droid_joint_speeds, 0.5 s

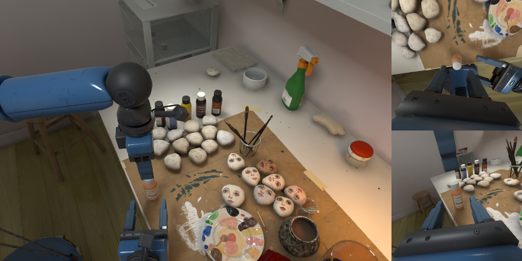R joints 18 7 55 85 -77 64, 508 -126 819, 45 88 -17, 89 -45 0, 60. L joints -31 31 69 0 -100 -170, 539 -65 898, 0 0 -100, -37 -93 0, 50. Torso joints 730. Camera 449 -434 1397, 35 59 -73, 86 -51 1

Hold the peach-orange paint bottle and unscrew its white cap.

[0.00, 0.00, 0.02, 0.00, 0.00, 0.01, 0.36, 0.00, 0.00, 0.01, 0.00, -0.01, 0.00, 0.47, -0.014]
